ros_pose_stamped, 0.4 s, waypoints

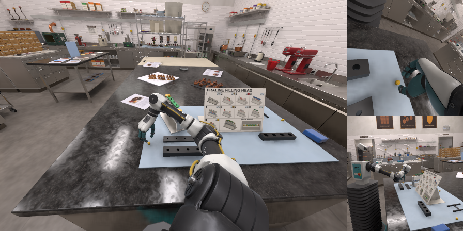R 414 -411 65, 0 0 -100, 17 99 0, 28, tips 15 25 124, 24 68 125, 7 69 126, -10 40 66, -22 39 59. Base. Head -58 34. Camera 56 -81 563, 41 -70 -58, -85 -53 3
pose: {position: {x: 0.4136, y: -0.4111, z: 0.0649}, orientation: {x: -0.085, y: -0.996, z: -0.001, w: 0.001}}
gripper: {position: 0.0284}
thumb: {thumb_x: 0.0149, thumb_y: 0.0250, thumb_z: 0.1245}
index: {index_x: 0.0237, index_y: 0.0682, index_z: 0.1252}
middle: {middle_x: 0.0067, middle_y: 0.0686, middle_z: 0.1257}
ring: {ring_x: -0.0098, ring_y: 0.0401, ring_z: 0.0657}
little: {little_x: -0.0215, little_y: 0.0390, little_z: 0.0593}
base: {forward: 0.0000, left: 0.0000, turn_left: 0.000}
head: {pan: -1.016, tilt: 0.599}

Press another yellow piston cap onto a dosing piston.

pose: {position: {x: 0.4131, y: -0.4083, z: 0.0360}, orientation: {x: -0.090, y: -0.996, z: 0.002, w: -0.002}}
gripper: {position: 0.0288}
thumb: {thumb_x: 0.0150, thumb_y: 0.0250, thumb_z: 0.1245}
index: {index_x: 0.0237, index_y: 0.0690, index_z: 0.1252}
middle: {middle_x: 0.0067, middle_y: 0.0687, middle_z: 0.1257}
ring: {ring_x: -0.0098, ring_y: 0.0403, ring_z: 0.0656}
little: {little_x: -0.0213, little_y: 0.0389, little_z: 0.0593}
base: {forward: 0.0000, left: 0.0001, turn_left: 0.000}
